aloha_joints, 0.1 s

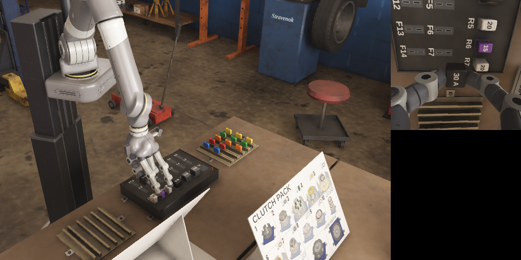R joints 44 36 6 121 -15 23 -10, 431 -289 123, 6 -3 -100, 89 -44 7, 21, tips 0 -23 175, 30 96 176, 0 21 177, -30 103 173. Torso joints 909. Base. Camera 878 -1318 983, -21 83 -52, 97 26 2
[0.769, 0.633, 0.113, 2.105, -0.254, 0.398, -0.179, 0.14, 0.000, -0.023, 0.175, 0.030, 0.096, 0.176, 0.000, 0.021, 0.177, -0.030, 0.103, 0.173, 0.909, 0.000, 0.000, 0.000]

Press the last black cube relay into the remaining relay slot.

[0.633, 0.635, 0.093, 2.097, -0.236, 0.400, -0.078, 0.04, 0.000, 0.003, 0.163, 0.030, 0.095, 0.176, 0.000, -0.019, 0.156, -0.030, 0.101, 0.174, 0.909, 0.000, 0.000, 0.000]
